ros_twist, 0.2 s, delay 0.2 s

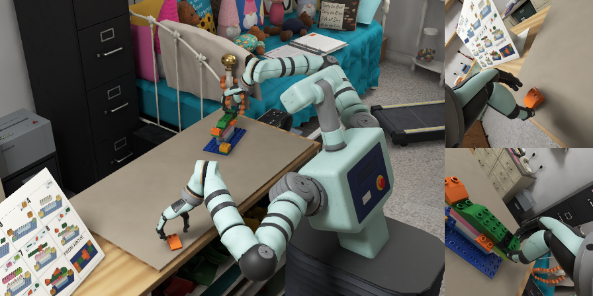R 614 -117 111, 0 -4 -100, 97 23 -1, 27, tips 12 19 104, 20 59 105, 5 59 105. L 362 489 59, -1 0 -100, -48 -88 0, 50, tips 12 -8 104, 20 -71 105, 5 -71 105. Base. Camera -489 1369 1092, 52 -67 -53, -79 -61 -1

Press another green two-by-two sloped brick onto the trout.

right_twist: {linear: {x: -0.003, y: 0.003, z: -0.003}, angular: {x: 0.00, y: 0.00, z: 0.00}}
right_gripper: {position: 0.012}
right_thumb: {thumb_x: 0.006, thumb_y: 0.013, thumb_z: -0.005}
right_index: {index_x: 0.002, index_y: -0.005, index_z: -0.001}
right_middle: {middle_x: 0.001, middle_y: -0.009, middle_z: -0.004}
left_twist: {linear: {x: 0.000, y: 0.000, z: 0.000}, angular: {x: 0.00, y: 0.00, z: 0.00}}
left_gripper: {position: 0.051}
left_thumb: {thumb_x: 0.000, thumb_y: 0.000, thumb_z: 0.000}
left_index: {index_x: 0.000, index_y: 0.000, index_z: 0.000}
left_middle: {middle_x: 0.000, middle_y: 0.000, middle_z: 0.000}
cmd_vel: {linear: {x: 0.000, y: 0.000}, angular: {z: 0.00}}
